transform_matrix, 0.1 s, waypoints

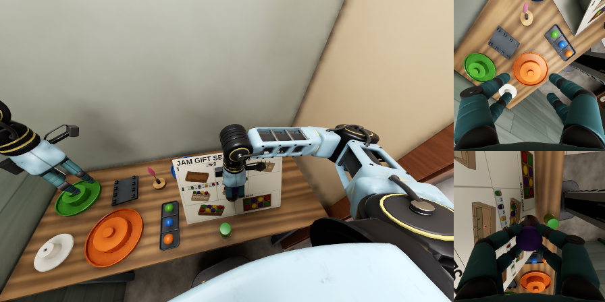R 330 -134 226, 1 0 -100, -97 24 0, 20, tips 19 -18 130, 19 18 131, -19 18 131, -19 -19 131. L 467 278 336, 1 0 -100, -80 -60 0, 59, tips 18 38 131, 19 -38 131, -19 -38 131, -19 38 131. Base. Head -22 50. Camera 120 -29 699, 60 -24 -77, -37 -93 0
right matrix: -0.244 -0.970 0.006 0.330 -0.970 0.244 0.003 -0.134 -0.004 -0.005 -1.000 0.226; gripper: 0.020; thumb: 0.019 -0.018 0.130; index: 0.019 0.018 0.131; middle: -0.019 0.018 0.131; ring: -0.019 -0.019 0.131
left matrix: 0.597 -0.802 0.007 0.467 -0.802 -0.597 -0.004 0.278 0.008 -0.003 -1.000 0.336; gripper: 0.059; thumb: 0.018 0.038 0.131; index: 0.019 -0.038 0.131; middle: -0.019 -0.038 0.131; ring: -0.019 0.038 0.131
base: 0.000 0.000 0.000
head: -0.382 0.874

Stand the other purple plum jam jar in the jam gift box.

right matrix: -0.253 -0.968 -0.004 0.332 -0.968 0.253 0.001 -0.133 0.000 0.004 -1.000 0.226; gripper: 0.005; thumb: 0.019 -0.008 0.126; index: 0.019 0.000 0.123; middle: -0.019 0.000 0.123; ring: -0.019 0.001 0.123
left matrix: 0.597 -0.802 0.003 0.469 -0.802 -0.597 -0.004 0.279 0.006 0.000 -1.000 0.335; thumb: 0.018 0.037 0.131; index: 0.019 -0.037 0.131; ring: -0.019 0.037 0.131
head: -0.367 0.871
